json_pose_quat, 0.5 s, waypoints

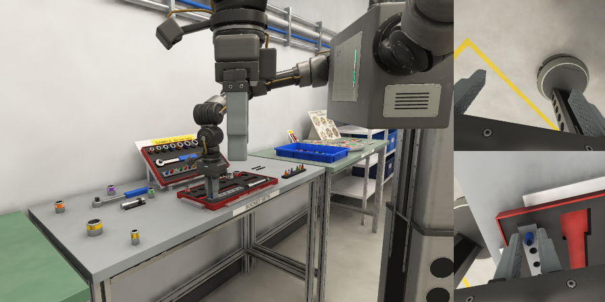R 537 -100 925, 0 0 -100, 79 -61 0, 21. L 411 470 1202, 0 0 -100, 0 -100 0, 110. Base. Camera 396 821 1255, 9 -98 -18, -100 -9 -2
{"right": {"position": [0.537, -0.100, 0.925], "rotation": [0.001, -0.897, -0.443, 0.001], "gripper": 0.021}, "left": {"position": [0.411, 0.470, 1.202], "rotation": [0.000, 1.000, 0.000, 0.000], "gripper": 0.110}, "base": [0.000, 0.000, 0.000]}

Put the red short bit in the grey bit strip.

{"right": {"position": [0.511, -0.143, 0.965], "rotation": [-0.002, -0.897, -0.443, 0.002], "gripper": 0.026}, "left": {"position": [0.411, 0.469, 1.202]}, "base": [0.000, 0.000, 0.001]}
